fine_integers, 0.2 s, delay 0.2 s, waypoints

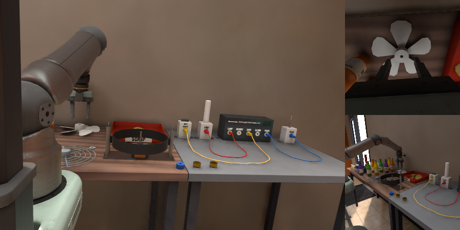R 710 20 876, 0 -1 -100, 4 -100 1, 56. Base. Camera -460 -207 1130, 97 -18 -18, -17 -98 9
70966,2036,87610,31343,556,-30,5602,0,0,0

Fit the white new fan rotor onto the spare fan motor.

70991,2295,87474,31366,536,-18,5602,1,60,0
